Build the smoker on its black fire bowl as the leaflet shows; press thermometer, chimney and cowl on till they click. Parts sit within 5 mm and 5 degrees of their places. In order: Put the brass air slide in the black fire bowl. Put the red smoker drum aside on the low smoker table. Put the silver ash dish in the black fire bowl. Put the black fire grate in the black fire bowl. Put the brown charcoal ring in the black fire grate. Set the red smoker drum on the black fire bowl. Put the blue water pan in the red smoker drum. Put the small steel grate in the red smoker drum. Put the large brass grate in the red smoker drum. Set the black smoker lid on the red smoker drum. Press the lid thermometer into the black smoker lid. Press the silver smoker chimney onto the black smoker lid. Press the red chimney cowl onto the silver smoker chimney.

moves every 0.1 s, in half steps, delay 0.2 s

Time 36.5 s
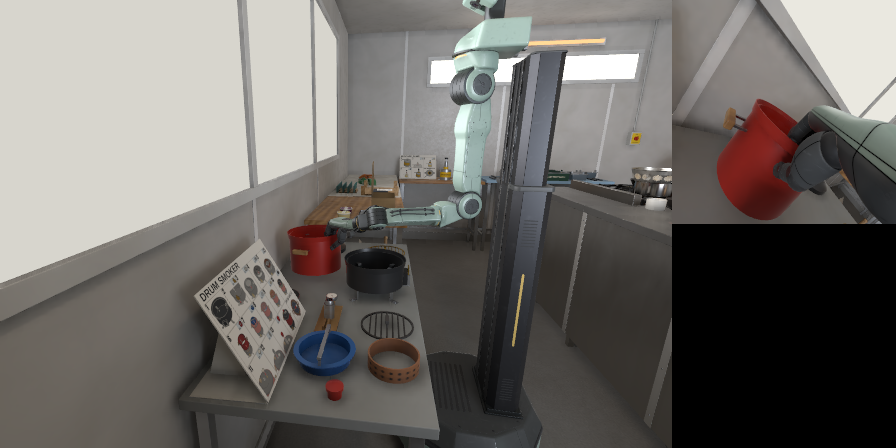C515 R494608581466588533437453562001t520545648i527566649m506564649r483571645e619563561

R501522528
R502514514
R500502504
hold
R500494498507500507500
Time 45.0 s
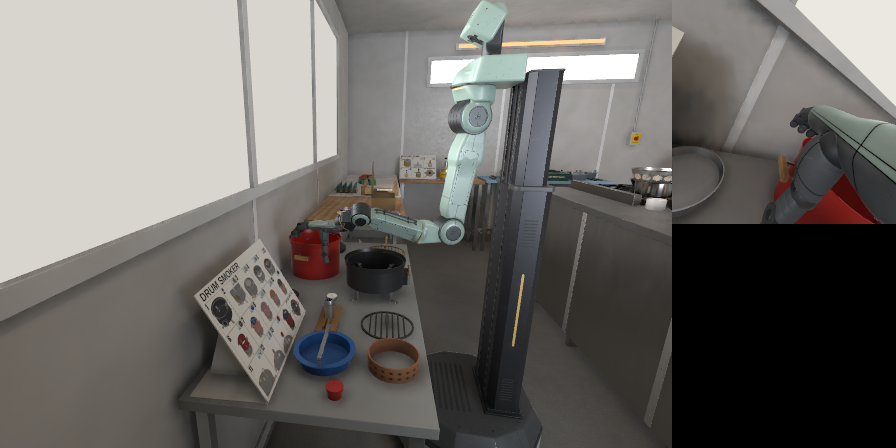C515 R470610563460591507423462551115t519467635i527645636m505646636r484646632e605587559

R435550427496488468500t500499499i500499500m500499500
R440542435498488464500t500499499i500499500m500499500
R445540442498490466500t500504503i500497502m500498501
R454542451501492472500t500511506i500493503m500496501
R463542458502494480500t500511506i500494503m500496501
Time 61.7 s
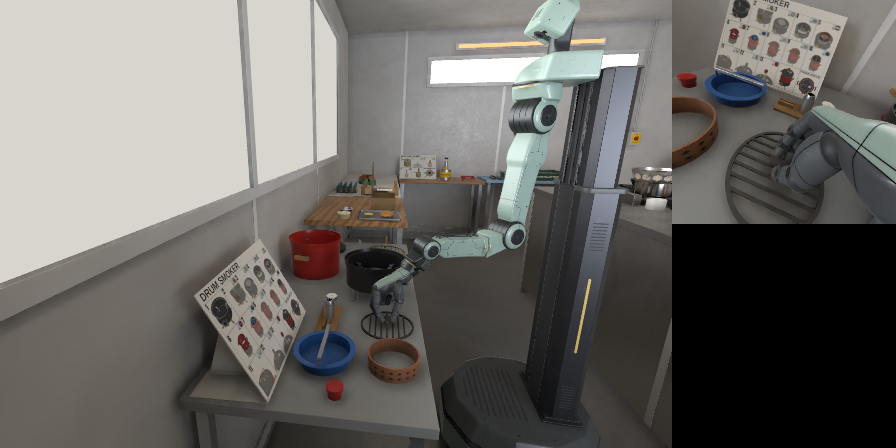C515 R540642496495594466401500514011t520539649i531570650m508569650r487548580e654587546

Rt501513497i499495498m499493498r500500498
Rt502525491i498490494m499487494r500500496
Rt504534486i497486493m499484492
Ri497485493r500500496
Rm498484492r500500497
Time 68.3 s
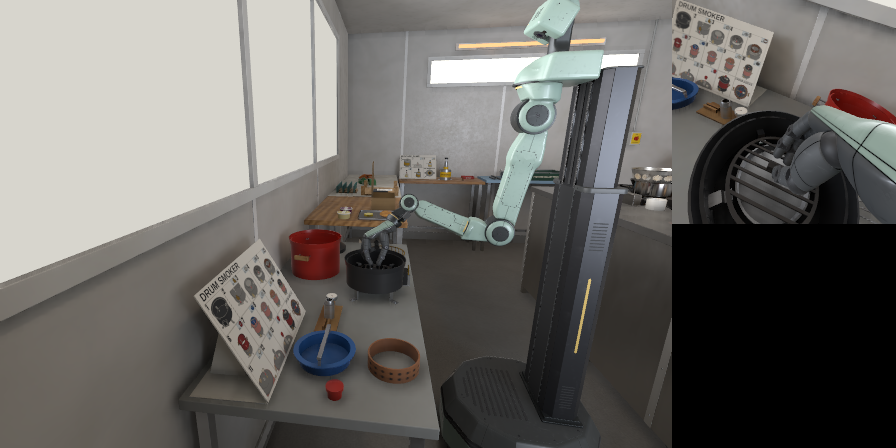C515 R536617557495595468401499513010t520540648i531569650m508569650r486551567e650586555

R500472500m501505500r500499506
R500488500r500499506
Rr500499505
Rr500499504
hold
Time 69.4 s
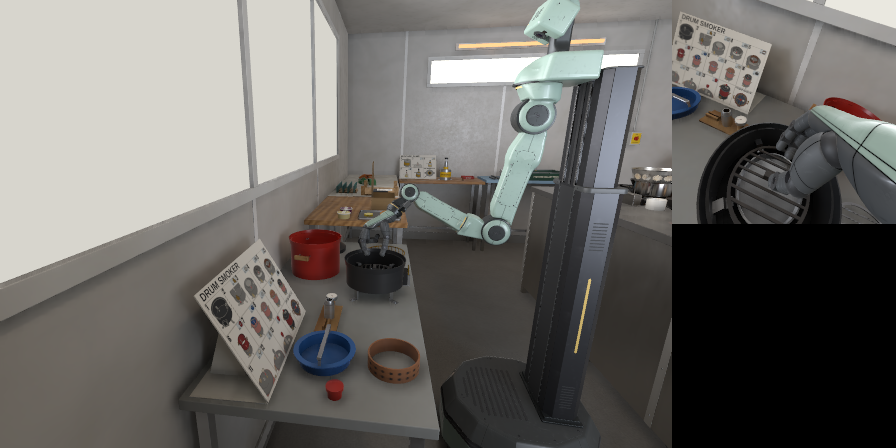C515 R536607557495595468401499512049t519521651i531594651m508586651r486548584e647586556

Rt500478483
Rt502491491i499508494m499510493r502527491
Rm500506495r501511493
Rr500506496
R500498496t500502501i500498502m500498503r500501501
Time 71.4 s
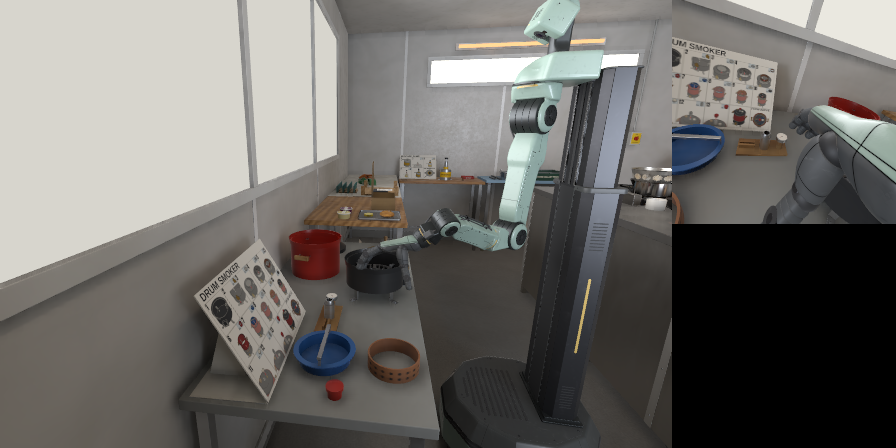C515 R536611497465590476419483556115t520468636i527641638m505643638r484643635e653587543

R499530377487522493500t500497498
R500528385489520491500m500503499
R501528393489516491500
R500532403491514493500
R500538415493512493500
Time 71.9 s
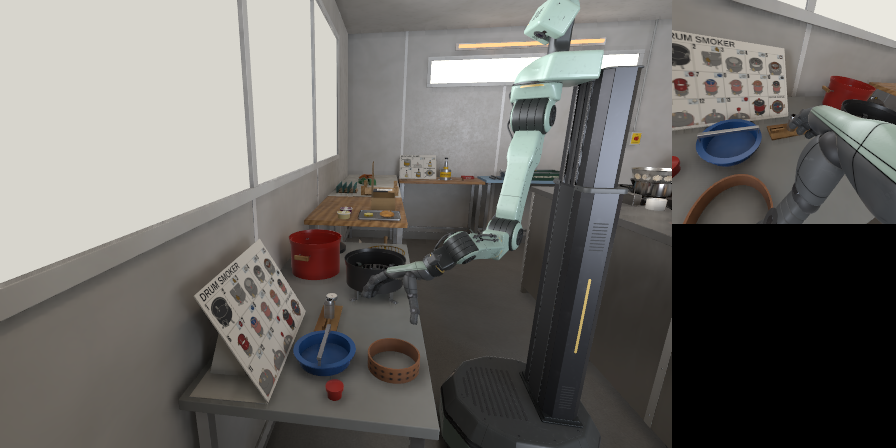C515 R536618467462589475432491572115t520471638i527642638m505642639r484643635e639580522

R501534441495506495500
R500526468498502496500
R500516486
hold
hold
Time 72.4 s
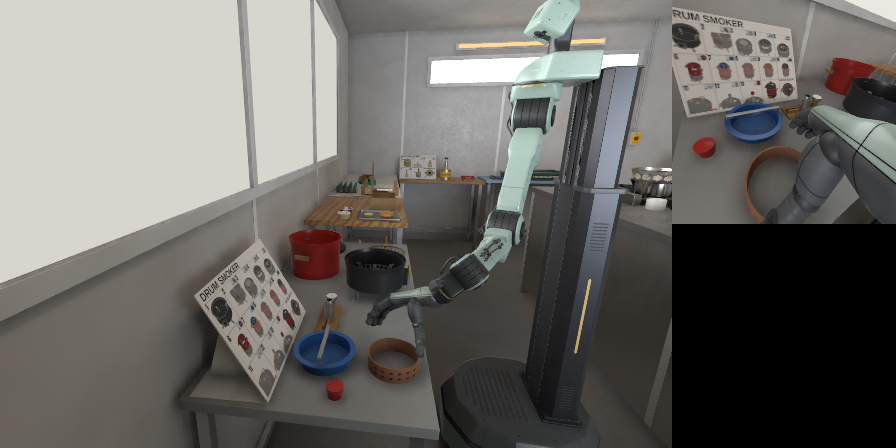C515 R537628445464590474440499580115t519470637i527643638m505643639r484643635e631570505

hold
hold
hold
hold
R500520502
R500540502
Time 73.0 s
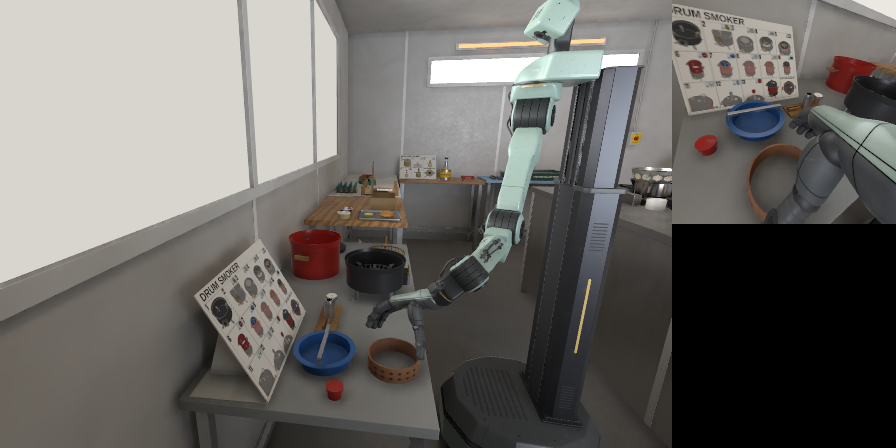C515 R537629444465590474440500580115t519470637i527643638m505643639r484643635e630569504

R500548502
R500546500t501502501i500498501m500498501r500498502
R500536502i500499500m500499500
R500522502t501507504i500496502m500498501
R502510502t500501501i500498502
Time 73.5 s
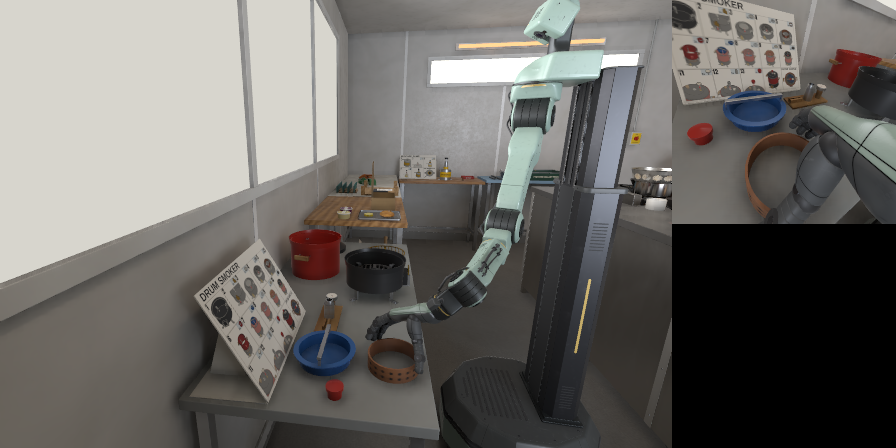C515 R537640444465590474440500580115t519471638i527642638m505642639r484642636e629568503

R500502500t500503502i500499501
Rt500508503i500496501m500497501
Rt500499500i500499501m500498502r500498501
Rt500501501i500496504m500495504r500494503
Rt500497500i500494506m500493506r500491506
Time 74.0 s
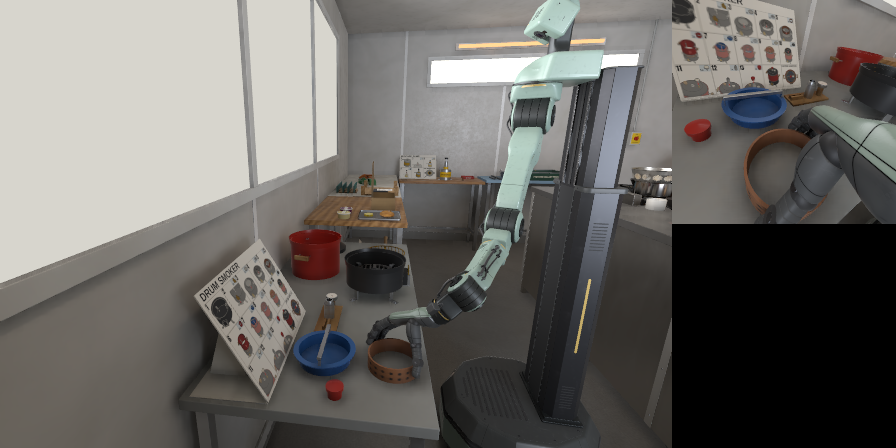C515 R537642444465590474440500580115t519478642i527637640m505639640r484641637e628567502

Rt500497498i500490507m500490507r500490507
Rt500502500i500498501m500499500r500494504
Rt500512504i500494501m500500498
Rt500509503i500496499m500502497
Rt500507503i500495501m500499501r500499500
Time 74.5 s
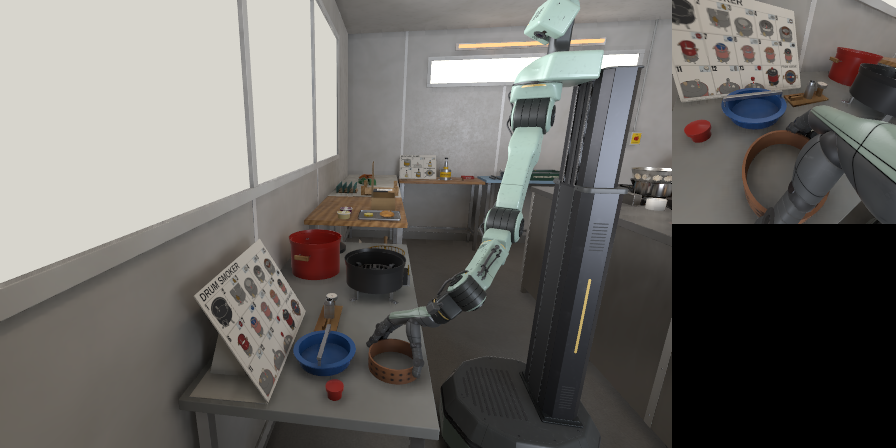C515 R537641444465590474440500580115t519476641i527633646m505632646r484630644e628567502

Ri500494502r500498501
Rt499505502i500493503m500497502
Rt499506502i500491503
R500502500
Rt499508502i499490504m500496501r499499500
hold
Rt499509502i499488504r500497501
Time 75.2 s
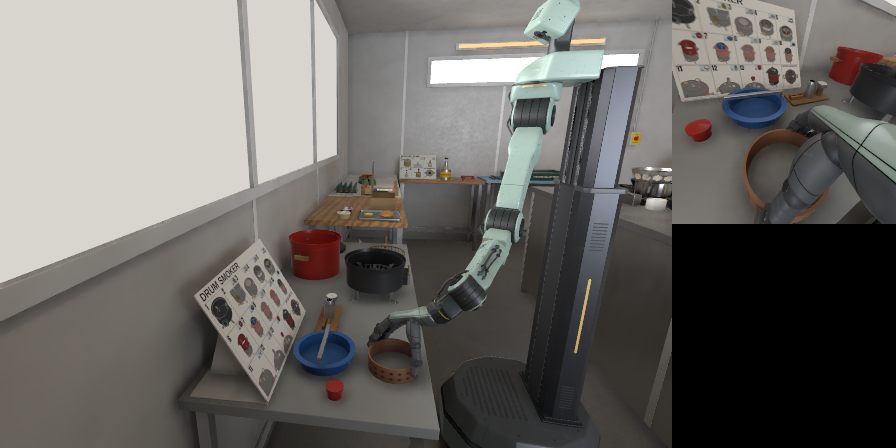C515 R537642444465590473440500580115t520482644i528633645m505632646r484628644e629567502

Rt498509502i499486504m500495501
hold
Rt498511502i500485504r501496501
hold
Rt498513503m500494501
R500498500t497514503i499484505
R500480500
R498456502t497516503i499483505m500493501r500496501
R500434514
R500426530t498517503i499481505r501495501
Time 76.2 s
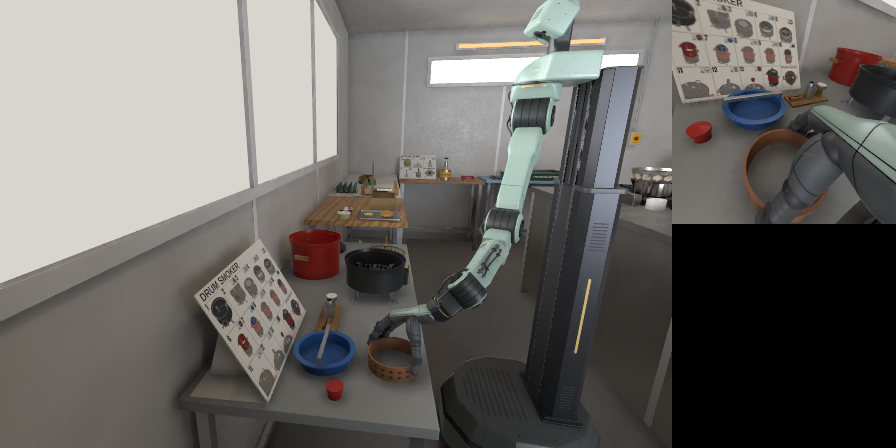C515 R537639444465590474440500580115t519482644i528632645m505632646r484627645e629568503

R498432553
R497442573t498519503i499479505m500492501
R496450587
R495454593t498521503i499478505m500491501r501494501
R495454595
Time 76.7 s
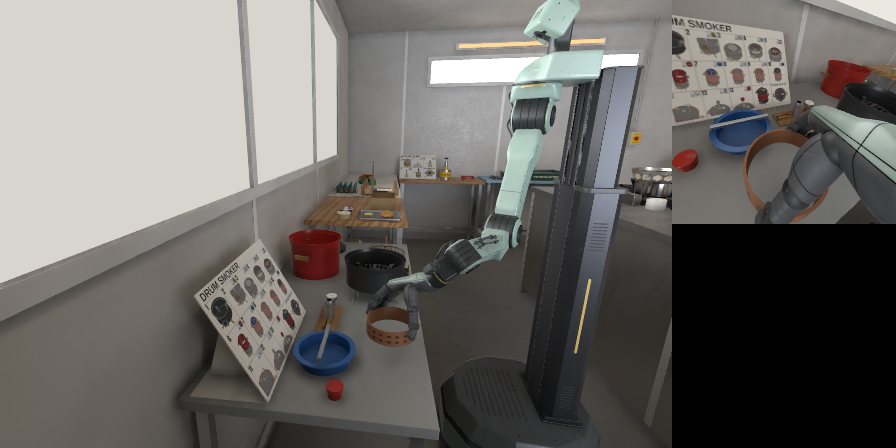C515 R536621457465590473440500580115t519483645i527631645m505632646r484627645e634575514

R496454597500500502500t498522504i499477506
R495454595
R497456595t498524504i499476506m500490502
R498458597
R498460599t498525504i499475506
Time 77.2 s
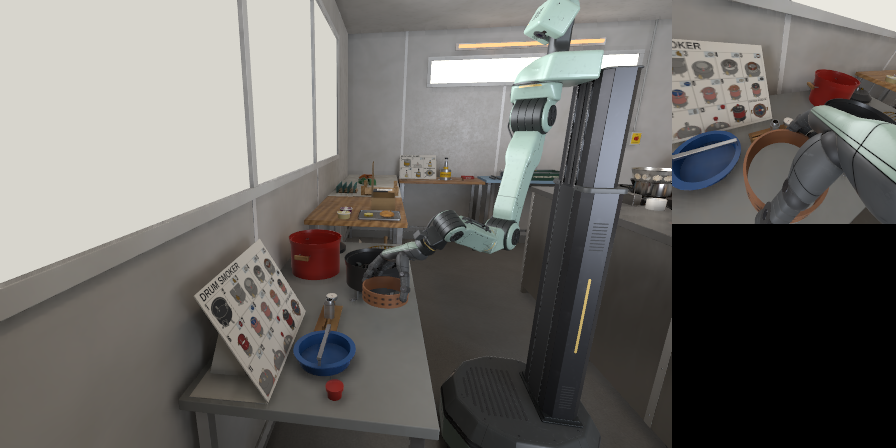C515 R535608484465590473439500579115t519482644i527631646m505631646r484627645e640582529

R498462601
R500468601
R500474601
R500480603
R500490605i499473506m500490501r501494502
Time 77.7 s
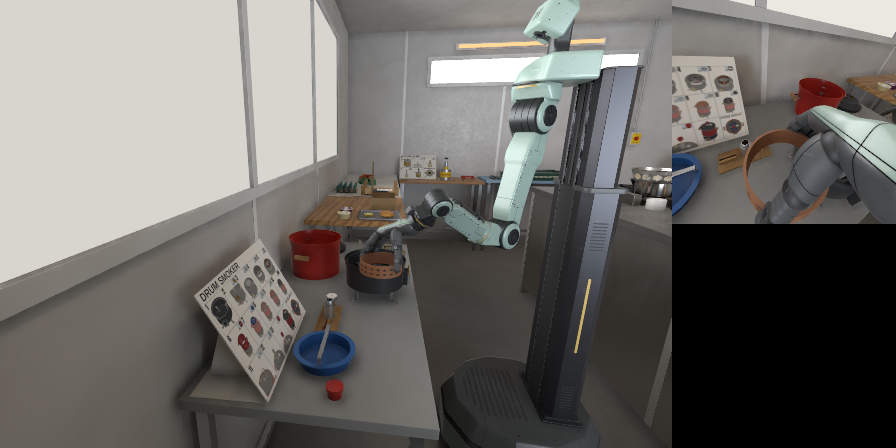C515 R535599508465590473439500579115t519483645i527631646m505631646r484627645e646585540

R500498605
R502510604
R502518600t498523503r501492502
R500520587
R501520572
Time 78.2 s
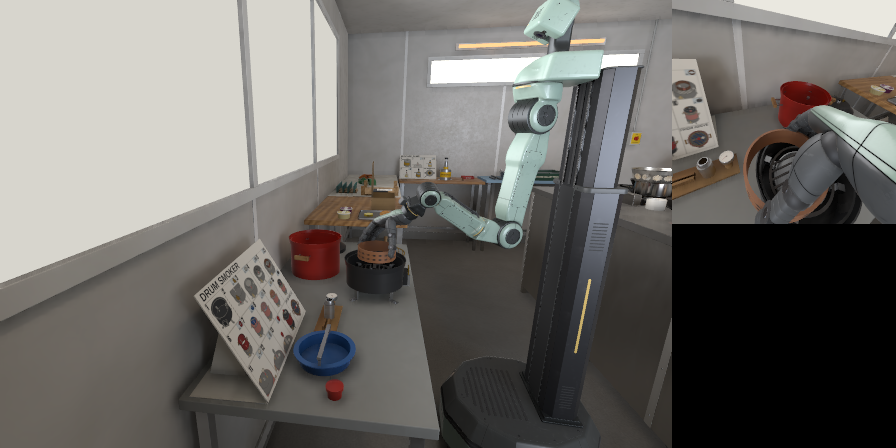C515 R535599540465590472439501579115t519483645i527632645m505632646r484628645e652587548

R500516550
R502510530502502500500
R502504514
Rt497522503i500471506r501491502
hold
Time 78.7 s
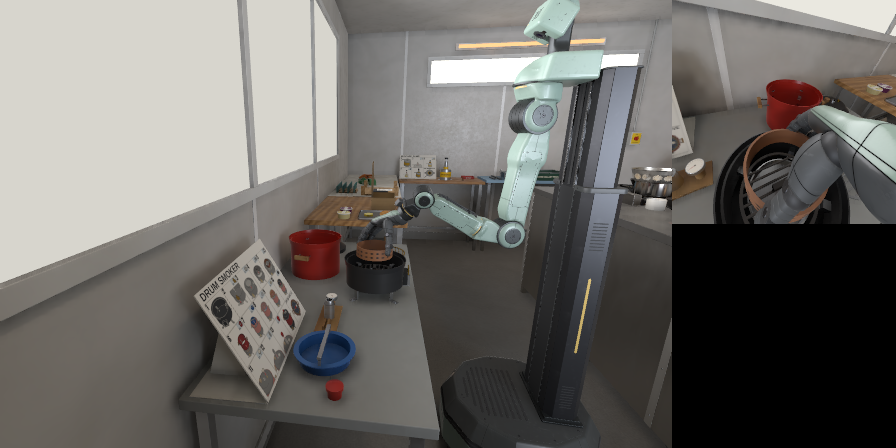C515 R535603555465590473439500580115t520483645i527632645m505632646r484628645e656587550

hold
hold
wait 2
R500514500
R500530502502500498500
R502544502
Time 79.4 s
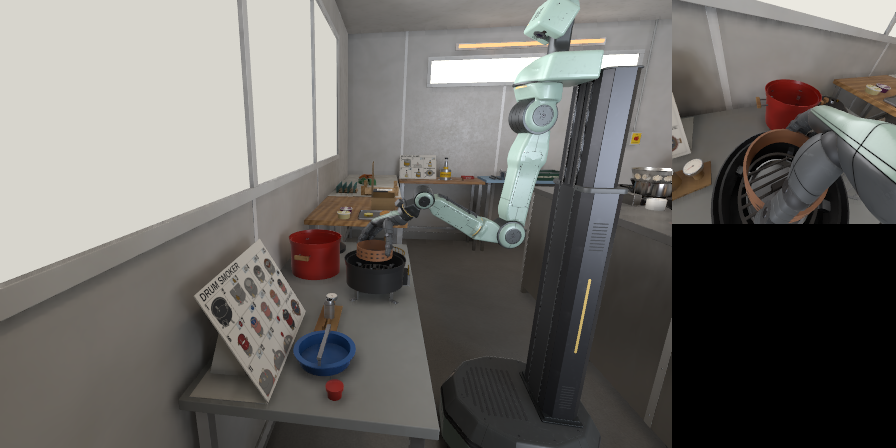C515 R535603555465590473440500580115t520483645i528631645m505632646r484627645e656587550

R502552500
R500550500
R500540500i499470506
R502528500
R502518500
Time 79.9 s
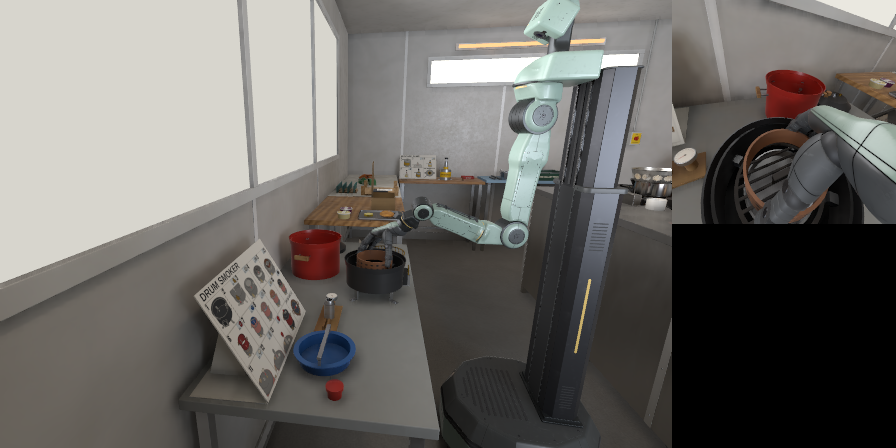C515 R535615555466590474439500580115t520483645i528631645m505632646r484627645e659587551

R500512500
R500508500
R500506500
hold
hold
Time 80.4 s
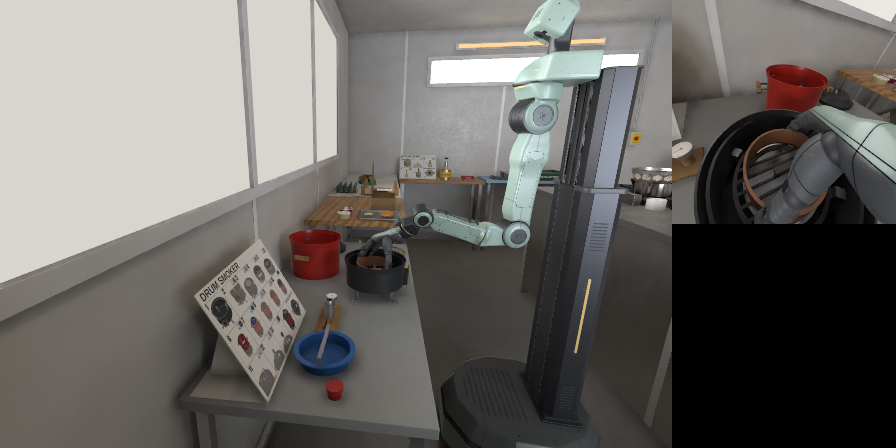C515 R535620555466590474440500580115t520483645i527631645m505632646r484627645e661587551

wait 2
Rt498511502i500485504m500495501r501495501
Rt500499500i500500501m500500501r500500501
R500502500i500501500m500501500r500501500
R500498500t499499499i500499500m500500499r500501499
R500480498i500499499m500501498
R500456498t500500499i500500499r500501499
R500438500t500496497i500505497m500505497r500505497
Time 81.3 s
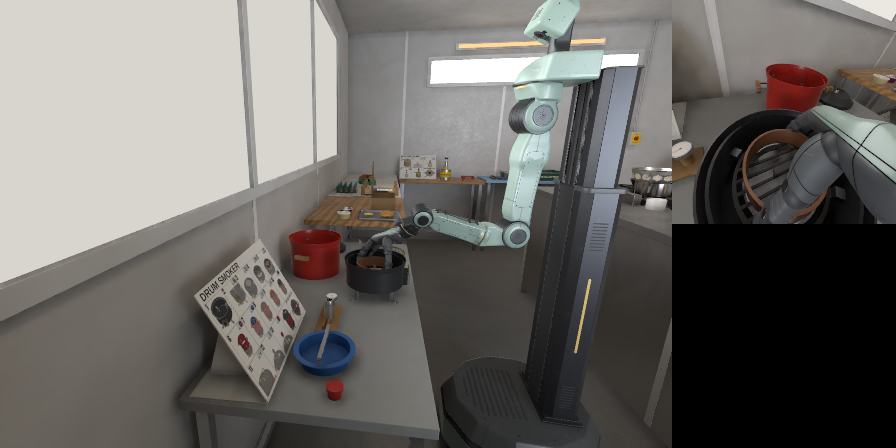C515 R535620555466590474440500580115t521480644i528634645m505633646r484629645e660587551

R502436500t500491494i500508494m500508494r500508494
R500452500t501492496i500506496m500506496r500508494
R498470500t499496497r500509494
R500486500r500506497
hold
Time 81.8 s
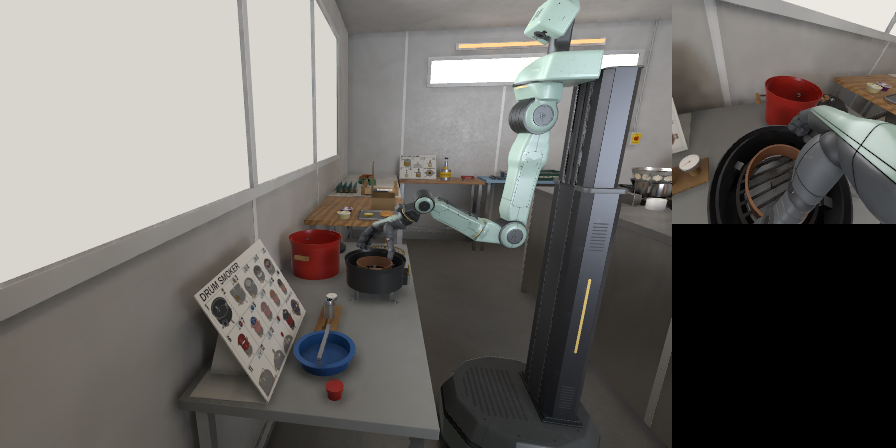C515 R535606555465590474440500580115t521473639i528640639m505641640r484636639e657587550

hold
R500500500
hold
Rt500501501i500498502m500499501
Rt502505504i500493505m500496503r500497502
Rt502510507i499486508m500490506r500492505
Rt498514507i500487507m500489507r500492506
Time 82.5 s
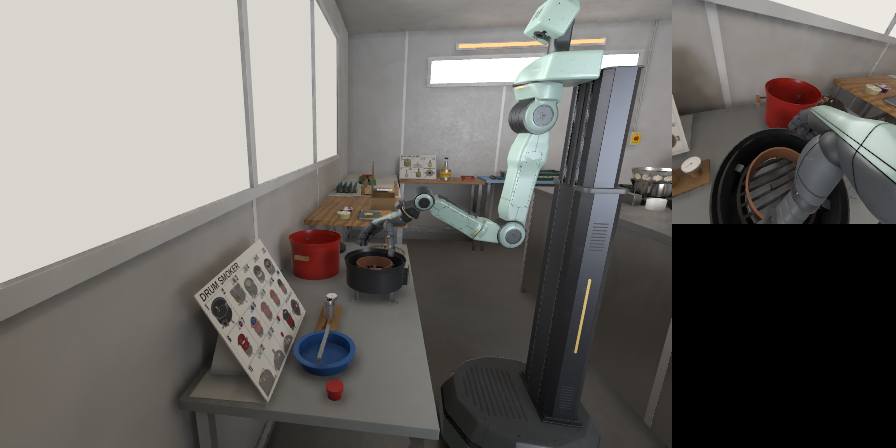C515 R535604555466590474440500580115t519472638i528641640m505641640r484642636e656587550

Rt500511506i500491505m500489507r500492506
Rt500506503r500491505
hold
hold
R482494516506500503500t499502501i500499501m500498500r500497501
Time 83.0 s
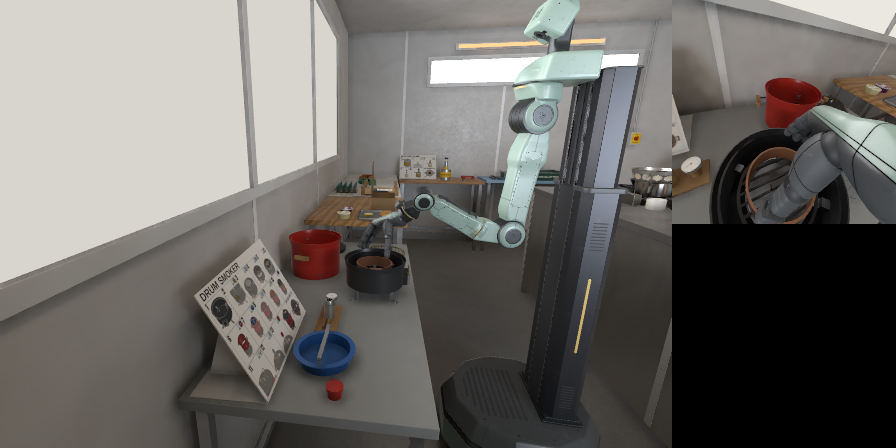C515 R535604555466590474440500580115t520486647i527626649m505628649r484632643e656587550

R460486535517502506500t499505501i500495501m500495500r500494500
R440480552532502512500t499508501i500493501m500492500r500491500
R425476563542500517500t500510501i500491500m500490500r500490500
R418476568544498513500t500510501i500490500m500489500r500490500
R414478573543496507500i500490500m500489500r500490500
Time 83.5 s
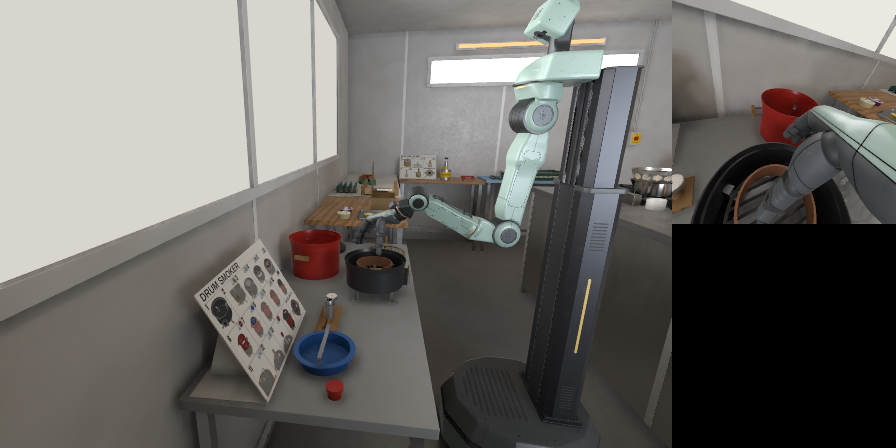C515 R527602563461591486441487579110t519491648i527620650m505621650r484621645e651587550

R412478573542496497500t500504499i500490500m500489500r500489500
R414482571539496487500t500503498i500490500m500489500r500489500
R423494560533498486500t500506499i500490500m500489500r500489500
R439510548523502487500t500509500i500489500m500490500r500490500
R463520529513502492500t500510500i500489500m500490500r500490500
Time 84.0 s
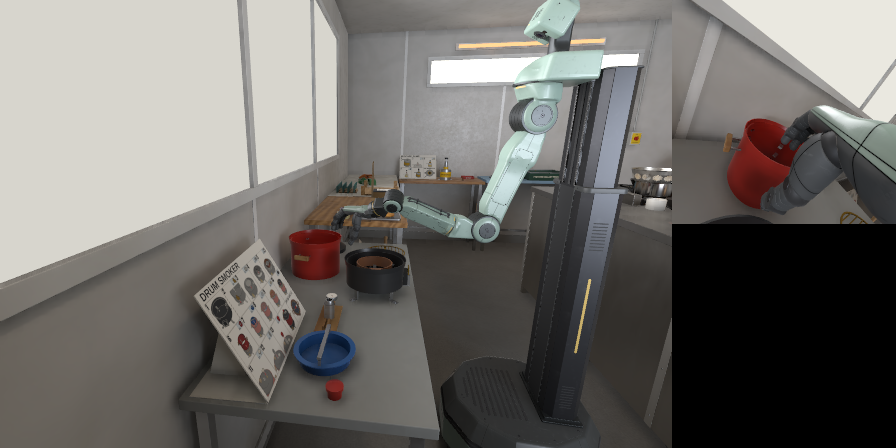C515 R506596581459590517438459567083t519502649i527605650m505605650r484605645e631582552

R482520514t500511500i500489500r500490500
R495512507502500500500t500510500i500495500m500495500r500495500
R498502502t500510500i500497500m500495500r500496500
Rt500499500i500498500m500499500
Rt501507499i500494499m500496499
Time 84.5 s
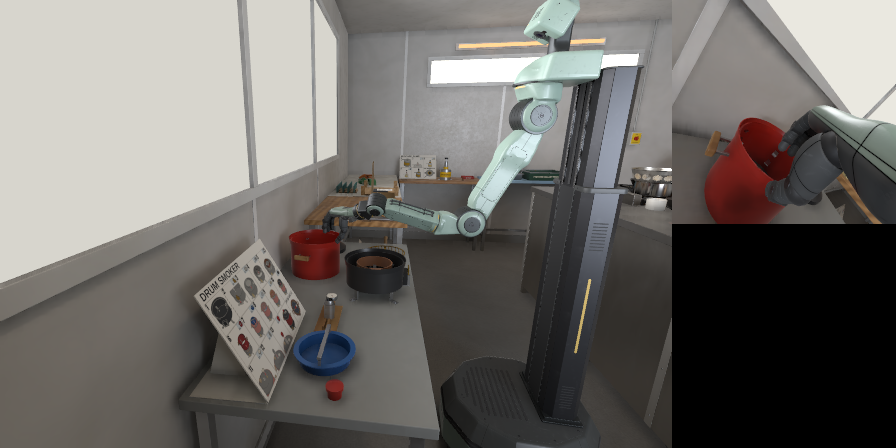C515 R494600591467589530435455561051t519518649i527587650m505589650r484588645e621577554

Rt500502500i500499500m500499500
Rt500506500i500501500
Rt500507499i500498500m500498500
Rt500502500i500501500m499500500
Rm500501500
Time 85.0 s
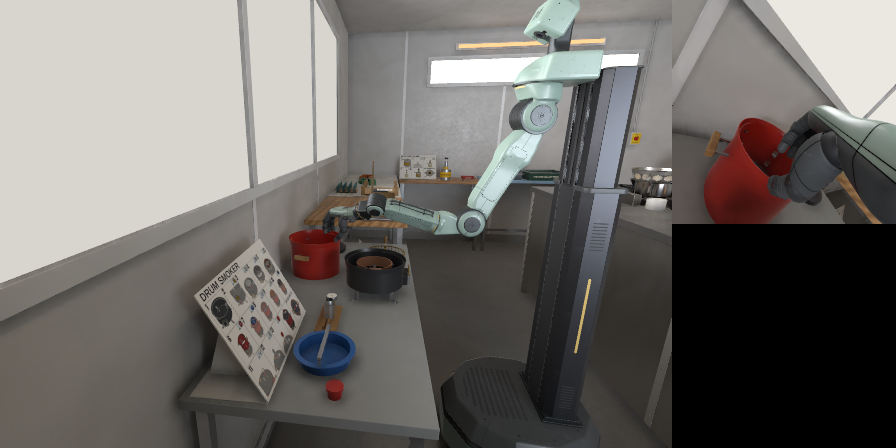C515 R494600591467589530435455561041t520524649i527584650m505586650r484587645e621577554

Rm500501500
R500504500
R500520502
R500538502
R500548500
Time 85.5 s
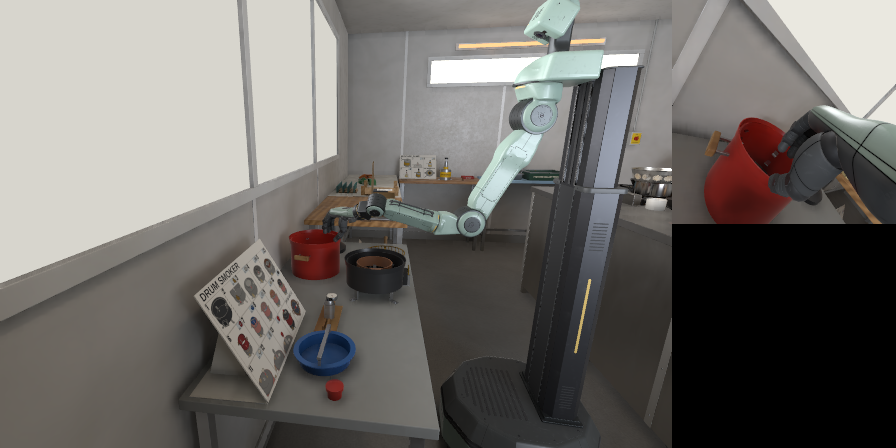C515 R494601591467589530435455561039t520527649i527585650m505586650r484587645e621577554

R500554500502500502500
R500554500
R500550500500500500500t500502500i500498500m500498500r500498500
R500536500t500503500m500499500r500497500
R500522500t500508498i500496499m500498499
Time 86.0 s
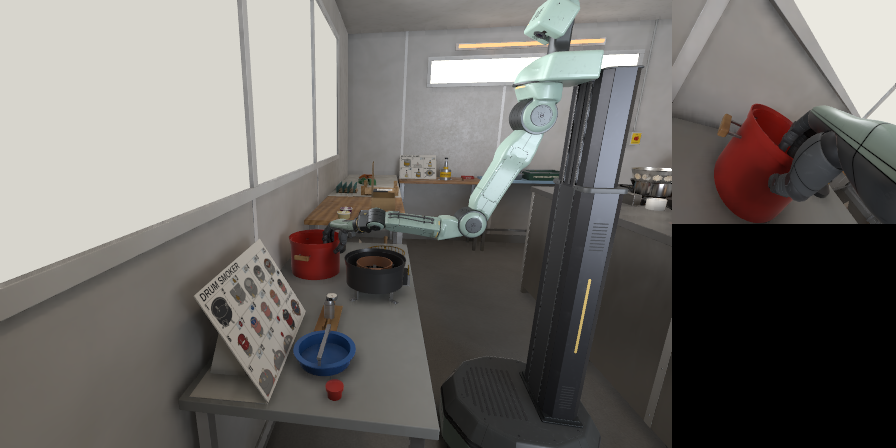C515 R494614592466589531435454560039t520527649i527585650m505586650r484586645e622578553

R500510500t500501500i500499500m500499500
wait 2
Rt500500501i500499500m500499500r500498500
Rt500504500i500495500m500495500r500495500
Rt500505500i500495500
Rt500506500i500495500m500495500r500495500
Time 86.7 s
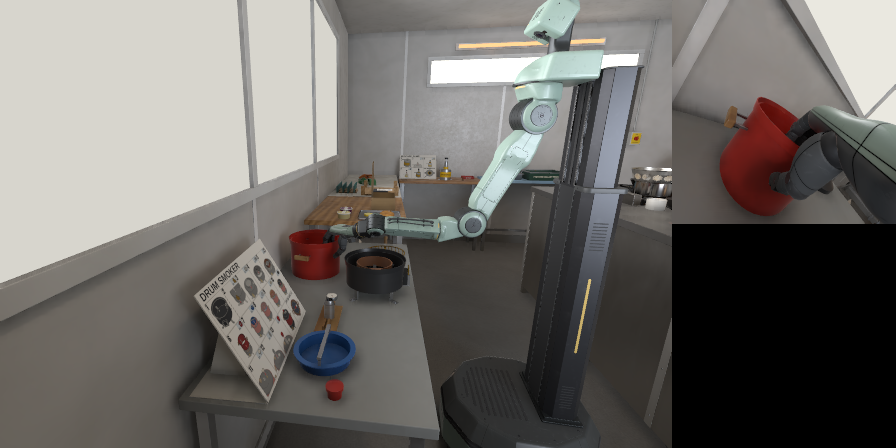C515 R494619592466589531435454561034t519530649i527583650m505583650r484583645e622578553

Rt500505500i500495500m500495500r500495500
Rt500505500i500495500m500495500r500495500
Rt500505500i500495500m500495500r500495500
Rt500505500i500495500m500495500r500495500
Rt500505500i500495500m500495500r500495500
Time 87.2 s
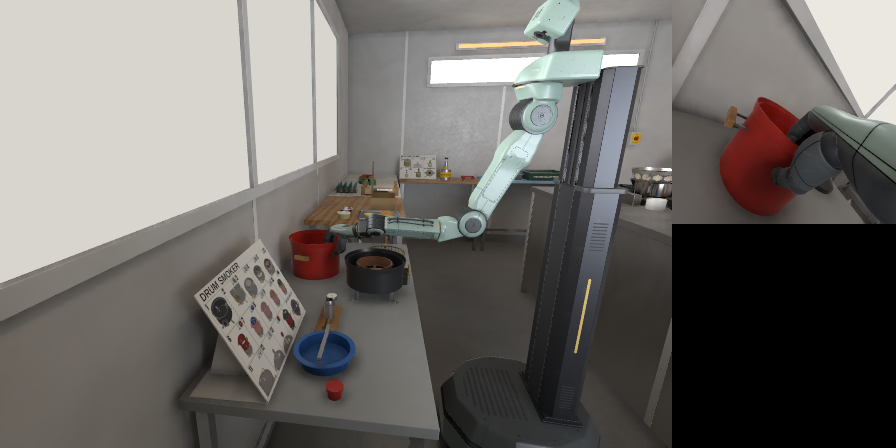C515 R494619592467589531435454561018t520537649i527574650m505575650r484575645e622578553

Rt500505500i500494500m500495500r499500500
Rt500505500i500494500m500495500r500501499
Rt500500499i500499500m500495500
Ri500499499m500495500
Rt500510497i500492497m500499499
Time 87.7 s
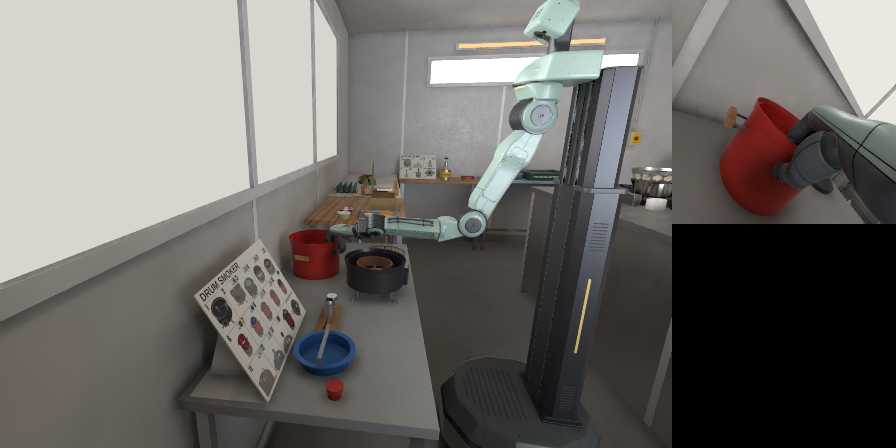C515 R494618592467589531435454561006t520543650i527569651m505567650r484572646e622578554

Rt502523493i499485495m500496497r500498500
Rt503533487i499480493m501493495r500497499
Rt504535485i499479492m501491495r500496499
Rr500496499
hold
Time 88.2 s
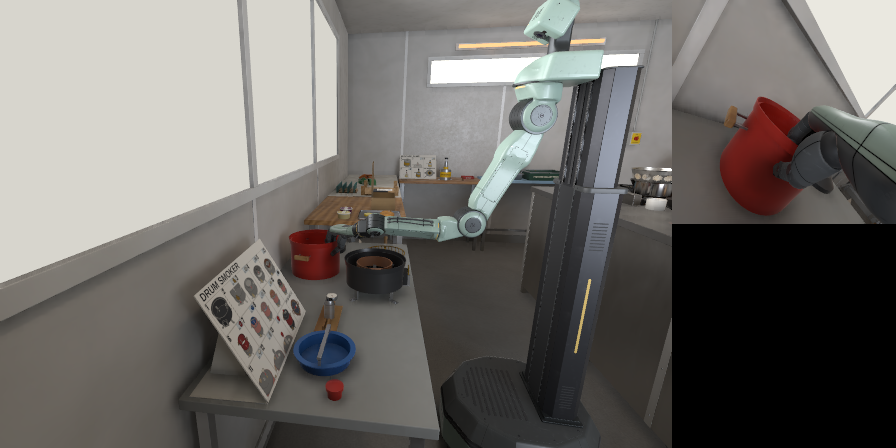C515 R494619592467589531435455561001t520545649i527567650m505565650r484572645e622578554

Rr501495498
hold
R500496500504500503500
R502476498507500507500
R503452496509500509500
R505422493509500509500
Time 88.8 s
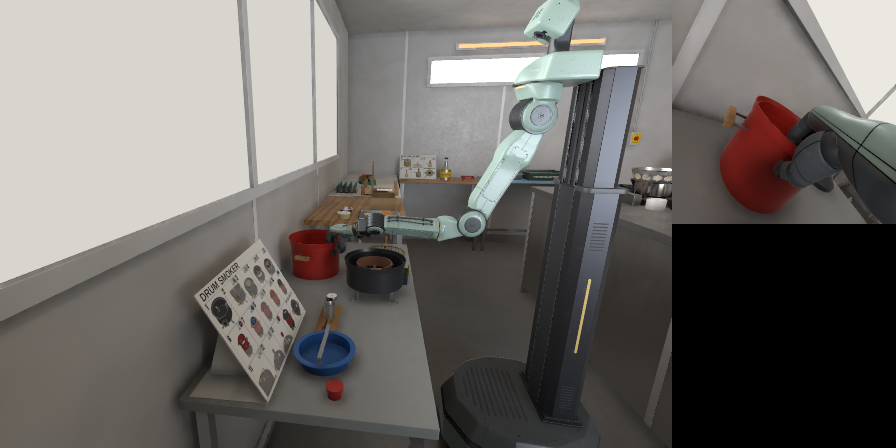C515 R494619592468590530434456561001t520545649i528566650m506565649r484572645e622578554

R515398488509498507500
R528394479
R538398467507498505500
R547404458505496505500
R553410453505496505500
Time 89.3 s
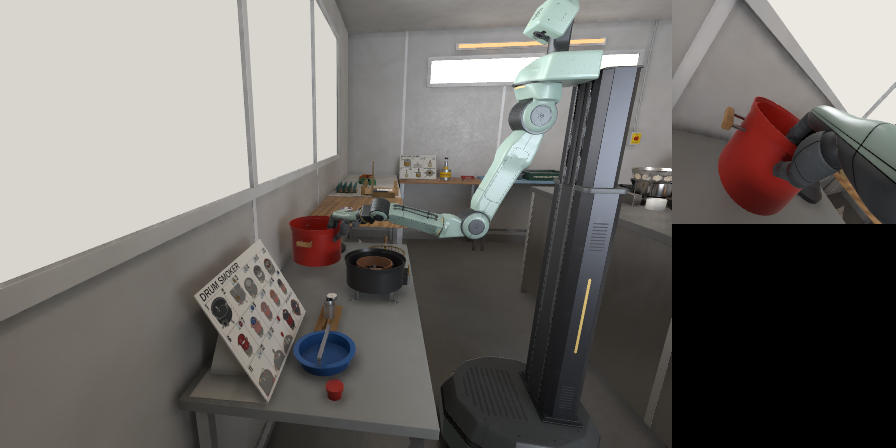C515 R498600589465588532435452559001t520545649i528565650m506565649r484572645e625579552

R562418448505494505500
R570430445504494503500
R575448439504494503500
R581464434507494505500
R584480431504494503500
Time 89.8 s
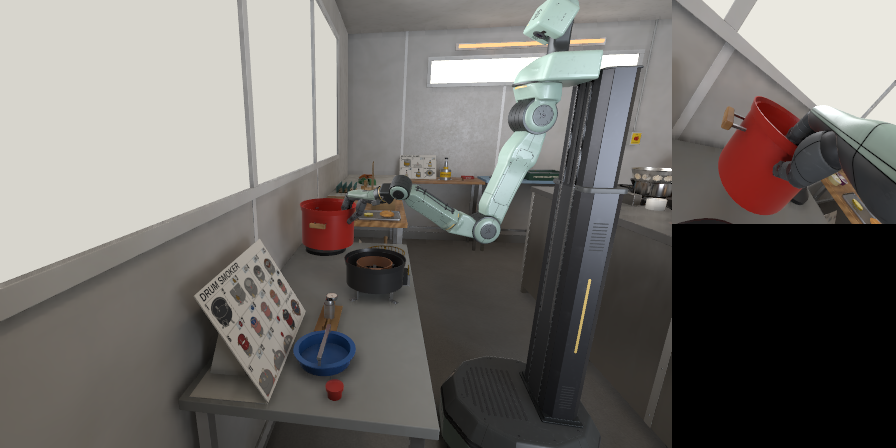C515 R513578576463587531433452556001t520545649i528565650m506565649r484572645e634583549

R586492431504492503500
R587500433504492503500t505535484i498482493r500495498
R587504433504492503500
R587506433502492504500
R583508436503492506500
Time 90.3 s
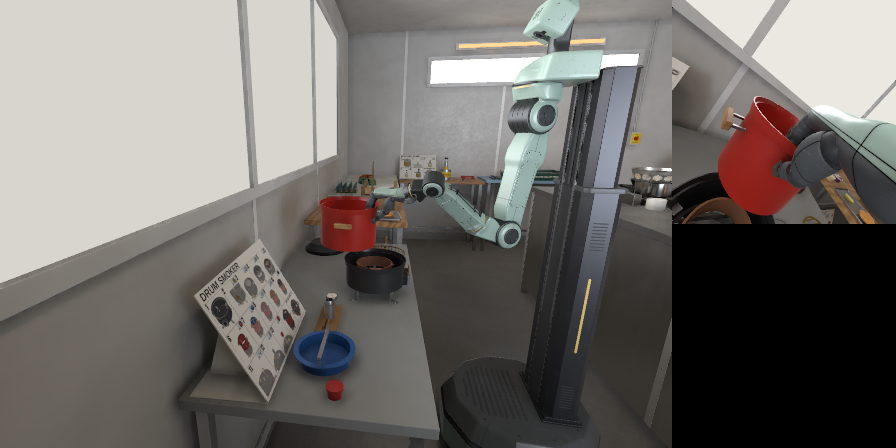C515 R536575557460587529429451551001t520545649i528565650m506565649r484572645e652587547

R572508445505494505500
R559510455504496503500
R541508469
R524504481
R511498491
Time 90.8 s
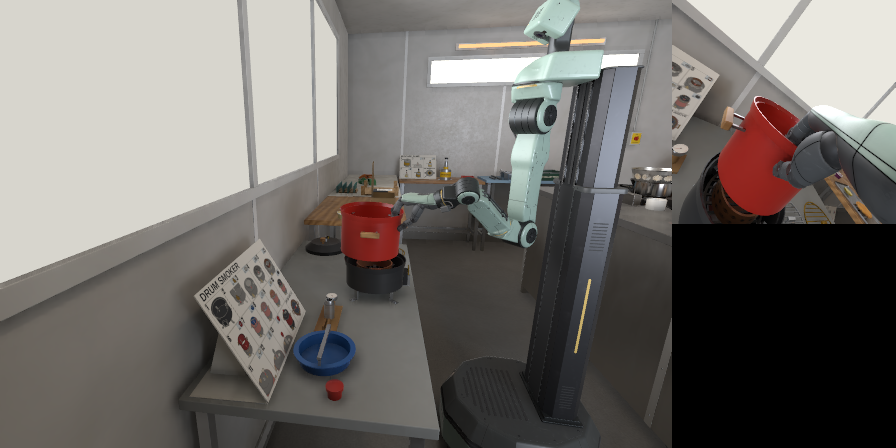C515 R556578541458587527427450546001t520545649i528565650m506565649r484572645e669588553

hold
hold
hold
R502494500505500507500
hold
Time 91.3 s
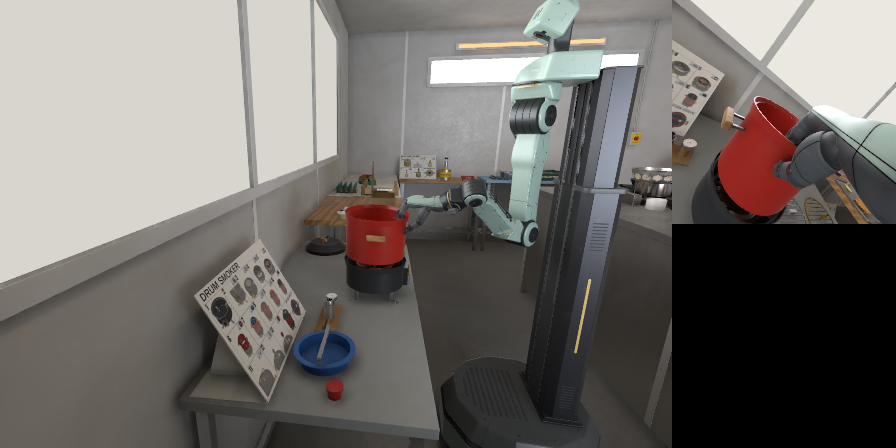C515 R559579539459587527426451546001t520544649i528565650m506565649r484572645e670587554

R502496500505500507500
Rt506535484r500494498
hold
hold
R500500504498502502500
